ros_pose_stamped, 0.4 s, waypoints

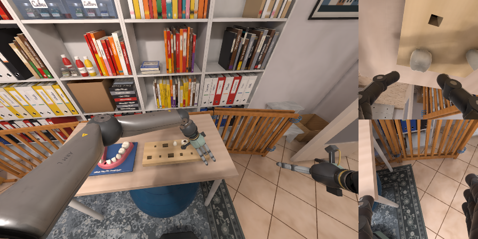R 356 -529 962, 67 -14 -73, -15 -99 5, 126, tips 0 -75 145, 23 74 147, 0 74 147, -23 74 147. L 568 -181 826, 10 -44 -89, 97 23 -1, 53, tips 0 37 145, 23 -100 132, 0 -35 147, -23 -102 129. Base. Camera 137 -9 1441, 75 -5 -66, -7 -100 0
right_pose: {position: {x: 0.3560, y: -0.5295, z: 0.9618}, orientation: {x: 0.929, y: -0.061, z: 0.362, w: 0.051}}
right_gripper: {position: 0.1261}
right_thumb: {thumb_x: 0.0000, thumb_y: -0.0753, thumb_z: 0.1451}
right_index: {index_x: 0.0230, index_y: 0.0736, index_z: 0.1467}
right_middle: {middle_x: 0.0000, middle_y: 0.0736, middle_z: 0.1467}
right_ring: {ring_x: -0.0230, ring_y: 0.0736, ring_z: 0.1467}
left_pose: {position: {x: 0.5682, y: -0.1806, z: 0.8259}, orientation: {x: 0.601, y: 0.764, z: -0.147, w: 0.181}}
left_gripper: {position: 0.0535}
left_thumb: {thumb_x: 0.0000, thumb_y: 0.0365, thumb_z: 0.1455}
left_index: {index_x: 0.0230, index_y: -0.0999, index_z: 0.1316}
left_middle: {middle_x: 0.0000, middle_y: -0.0346, middle_z: 0.1467}
left_ring: {ring_x: -0.0230, ring_y: -0.1022, ring_z: 0.1291}
base: {forward: 0.0000, left: 0.0000, turn_left: 0.000}

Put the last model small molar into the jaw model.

right_pose: {position: {x: 0.3562, y: -0.5295, z: 0.9617}, orientation: {x: 0.929, y: -0.061, z: 0.362, w: 0.051}}
left_pose: {position: {x: 0.5689, y: -0.1814, z: 0.7977}, orientation: {x: 0.601, y: 0.765, z: -0.147, w: 0.181}}
left_gripper: {position: 0.0384}
left_thumb: {thumb_x: 0.0000, thumb_y: 0.0282, thumb_z: 0.1455}
left_index: {index_x: 0.0230, index_y: -0.1033, index_z: 0.1284}
left_middle: {middle_x: 0.0000, middle_y: -0.0270, middle_z: 0.1467}
left_ring: {ring_x: -0.0230, ring_y: -0.1023, ring_z: 0.1290}
